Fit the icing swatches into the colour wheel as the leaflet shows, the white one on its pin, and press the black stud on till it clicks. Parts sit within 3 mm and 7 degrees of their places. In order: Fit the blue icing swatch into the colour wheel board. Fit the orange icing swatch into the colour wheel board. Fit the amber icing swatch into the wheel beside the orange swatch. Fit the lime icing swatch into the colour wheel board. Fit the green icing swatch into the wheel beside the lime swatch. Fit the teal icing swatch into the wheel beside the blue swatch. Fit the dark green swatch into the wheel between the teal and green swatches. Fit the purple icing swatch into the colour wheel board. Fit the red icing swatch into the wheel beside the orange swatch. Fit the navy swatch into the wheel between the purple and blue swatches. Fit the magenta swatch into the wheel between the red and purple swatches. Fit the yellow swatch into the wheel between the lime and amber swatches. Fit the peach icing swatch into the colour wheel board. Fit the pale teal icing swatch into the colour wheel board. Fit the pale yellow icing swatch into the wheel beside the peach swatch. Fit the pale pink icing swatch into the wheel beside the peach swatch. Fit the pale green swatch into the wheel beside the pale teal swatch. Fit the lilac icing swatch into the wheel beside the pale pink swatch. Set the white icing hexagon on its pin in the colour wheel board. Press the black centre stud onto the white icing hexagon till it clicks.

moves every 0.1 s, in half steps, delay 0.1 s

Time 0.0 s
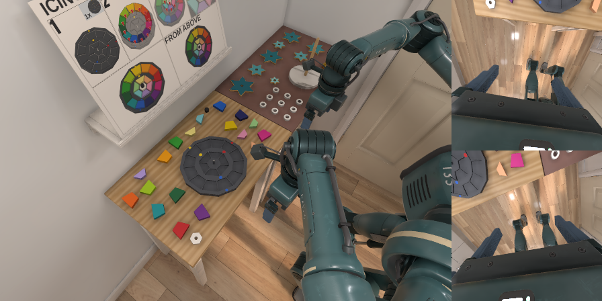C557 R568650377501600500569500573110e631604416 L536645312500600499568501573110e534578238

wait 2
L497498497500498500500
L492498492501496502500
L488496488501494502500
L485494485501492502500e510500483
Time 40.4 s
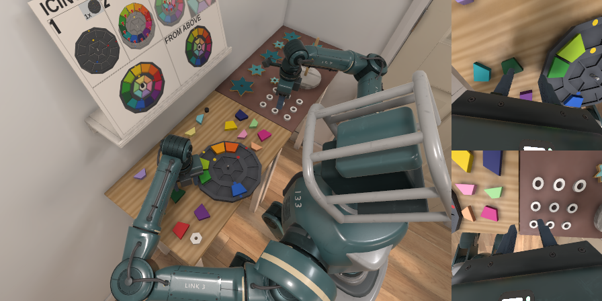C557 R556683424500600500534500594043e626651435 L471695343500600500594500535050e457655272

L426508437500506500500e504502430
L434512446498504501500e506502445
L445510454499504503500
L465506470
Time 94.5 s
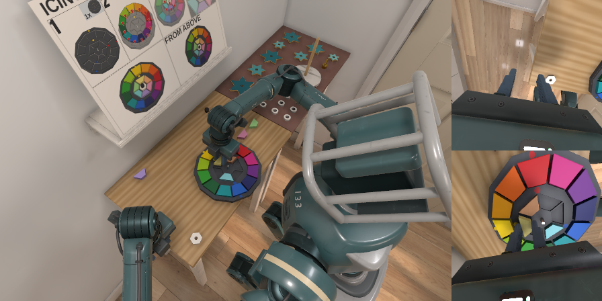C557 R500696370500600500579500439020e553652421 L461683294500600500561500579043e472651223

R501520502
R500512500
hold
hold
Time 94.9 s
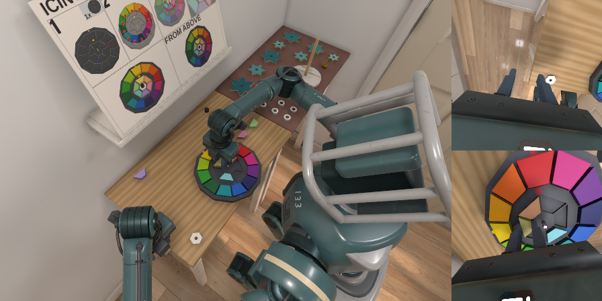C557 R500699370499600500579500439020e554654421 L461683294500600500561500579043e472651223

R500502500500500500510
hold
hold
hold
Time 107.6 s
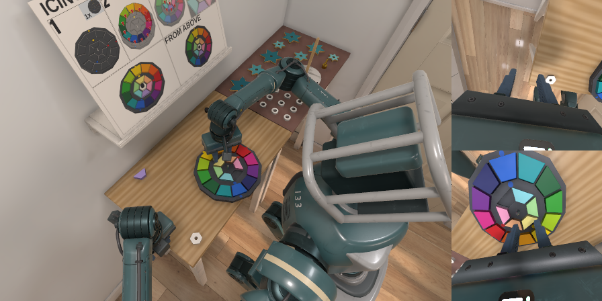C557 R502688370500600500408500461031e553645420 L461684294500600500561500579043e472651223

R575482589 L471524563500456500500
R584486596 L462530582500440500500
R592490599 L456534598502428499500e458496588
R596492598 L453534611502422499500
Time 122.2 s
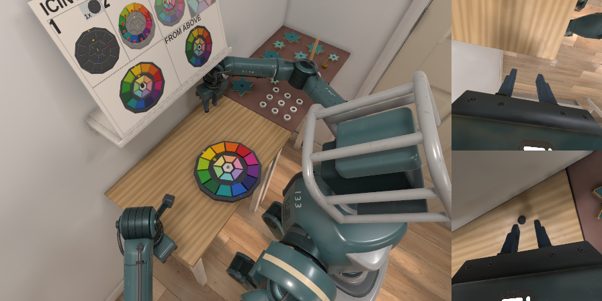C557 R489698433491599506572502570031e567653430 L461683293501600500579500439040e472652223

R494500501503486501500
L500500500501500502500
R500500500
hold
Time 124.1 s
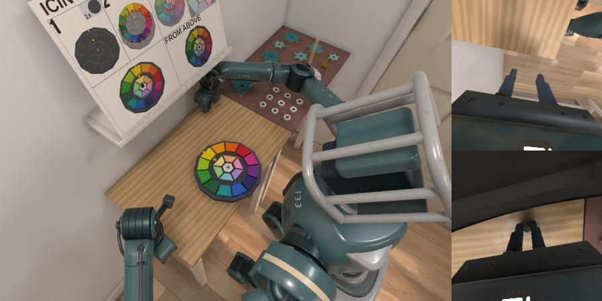C557 R486703433490599507558500581017e566656429 L461683293500600500579500439040e472652223

R502480495500498500500
R509478472499488498500
R519482444499476498500
R529484417499464498500
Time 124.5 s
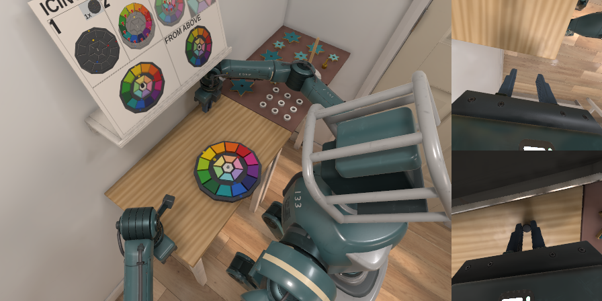C557 R487700430490599506555500583017e566654430 L461683293500600500579500439040e472652223

R535486397499456498500
R540486382499450498500
R543484374497444499500e503490501
R541482370497442499500
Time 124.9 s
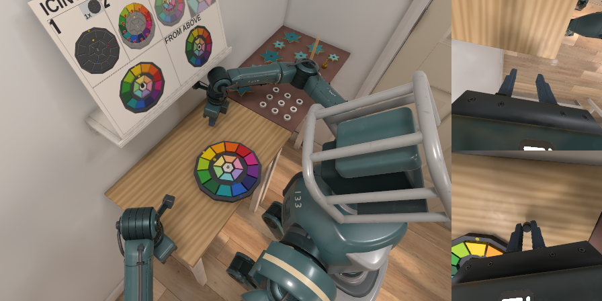C557 R494697409489599503526500596017e569654431 L461683293500600500579500439040e472652223

R541484370499444498500
R539488376500446500500
R534492384498452501500
R527498403498460501500
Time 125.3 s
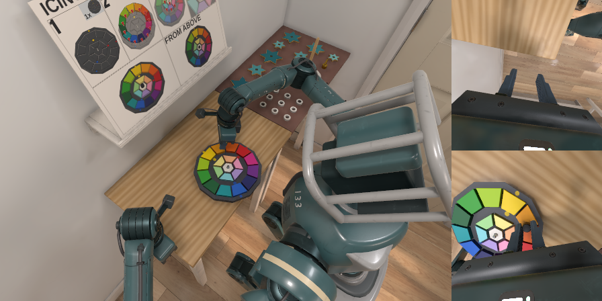C557 R503693381489599499484500599017e565651429 L461683293500600500579500439040e472652223

R521502423500468500500
R514502457500482500500
hold
hold
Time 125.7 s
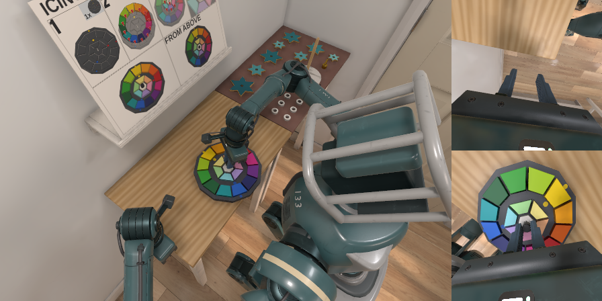C557 R507693365489599496462499592017e558651425 L461683293500600500579500439040e472652223

R498500501
hold
R497500499
R497502499
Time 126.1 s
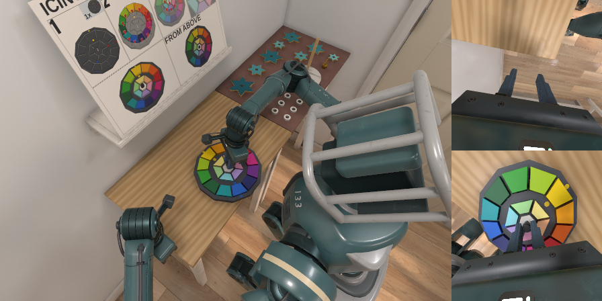C557 R507693365489599496462500592017e558651425 L461683293500600500579500439040e472652223

R497504499
hold
R500506500
R500510500
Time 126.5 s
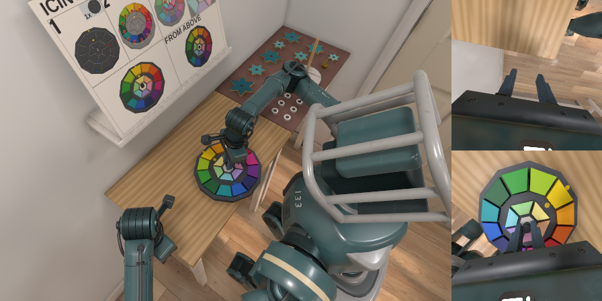C557 R506694364489599496462500592017e558652425 L461683293500600500579500439040e472652223

R500512500
R500512500
R500512500
R500510500
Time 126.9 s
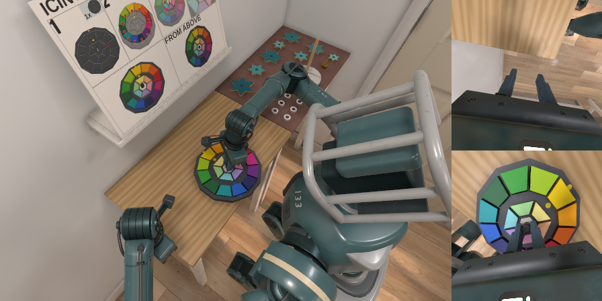C557 R507696364489599496462500592017e558653425 L461683293500600500579500439040e472652223

R500512500
R500514500
R497514499
L498502501
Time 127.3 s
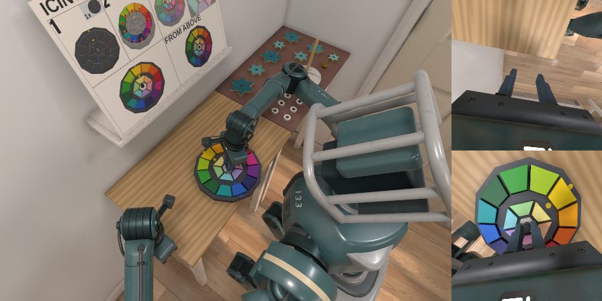C557 R507697364489599496462500592017e558653425 L462683293500600500579501439040e472652223

hold
hold
R497508499
R497502499
R497500499
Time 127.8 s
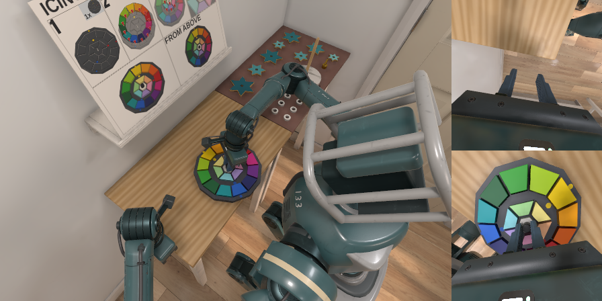C557 R507697364489599496462500592017e558653425 L461684293500600500579500439040e472652223

R497496499
hold
hold
R500500500500500500500
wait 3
R500500500500500500513
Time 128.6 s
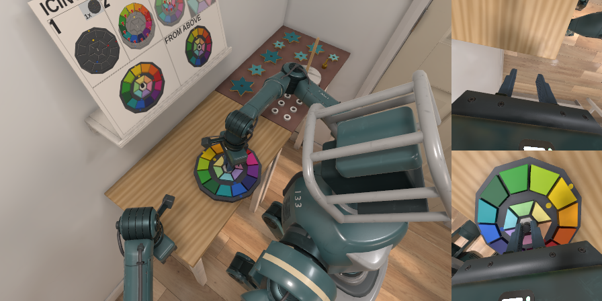C557 R507697364489599496462500592017e558653425 L461683294500600500579500439040e472652223

hold
hold
hold
R500496500
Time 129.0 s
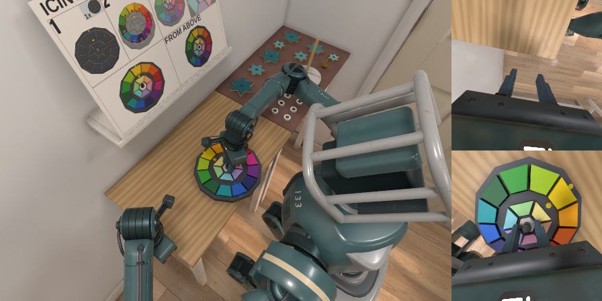C557 R507697364489599495462500592030e558653425 L461683293500600500579500439040e472652223

R499482498
R507472506500502500500
R526468524501506497500
R546468541500510496500
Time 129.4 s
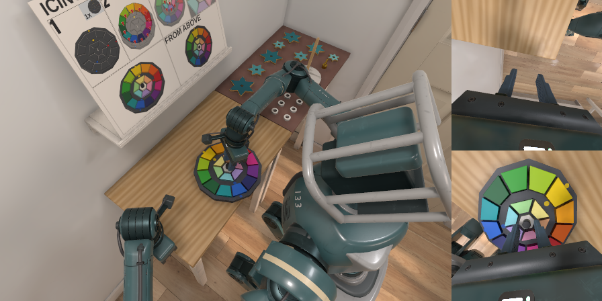C557 R508692365490599496463500593030e558652425 L461684293500600500579500439040e472652223

R566468554501512493500
R577470564501514493500
R584472570501516493500
R584474572503516492500
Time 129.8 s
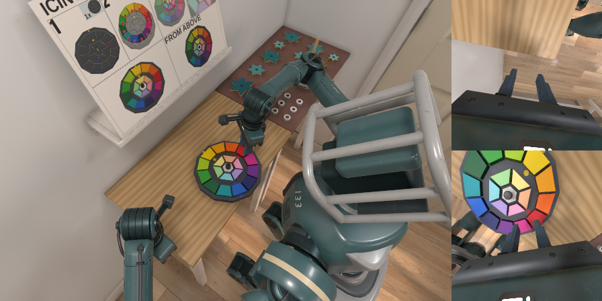C557 R523685378493600497472501596030e572649432 L461684293500600500579500439040e472652223

R584476570503516492500
R576480563503514492500e596494519
R563484553501512493500e580490508
R544490540502508495500e556498504
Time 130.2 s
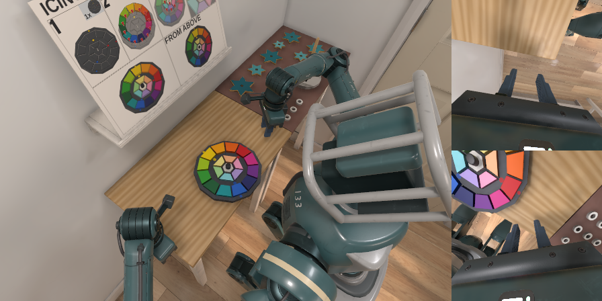C557 R540681392498600499483500599030e593648438 L461683294500600500579500439040e472652223

R521496519e527500501
hold
hold
R500500500
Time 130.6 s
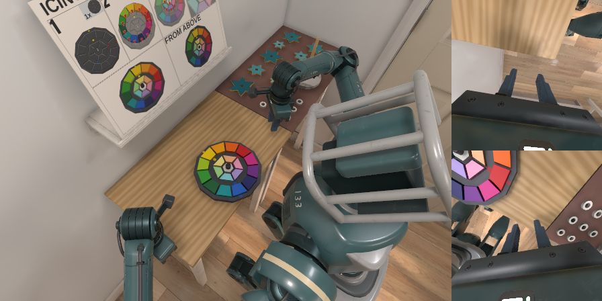C557 R544680395499600500486500599030e601647438 L461683293500600500579500439040e472652223

hold
hold
hold
hold
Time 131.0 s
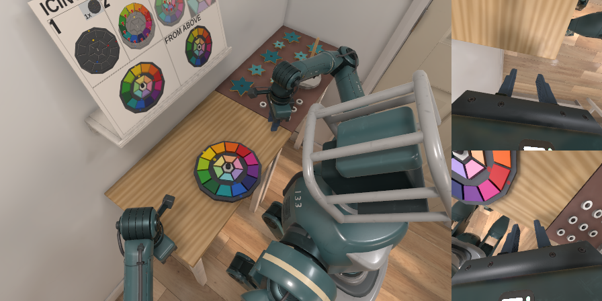C557 R544680395500600500486500599030e601647438 L461684293500600500579500439040e472652223

hold
hold
hold
hold
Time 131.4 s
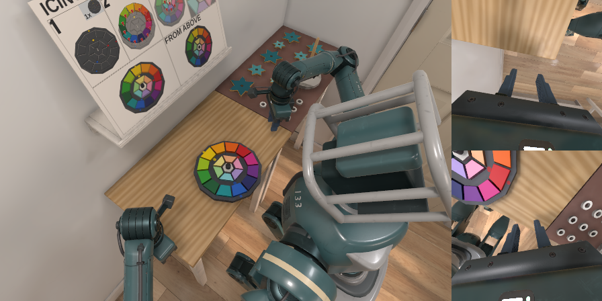C557 R544680395500600500486500599030e601647438 L461684293500600500579500439040e472652223

done
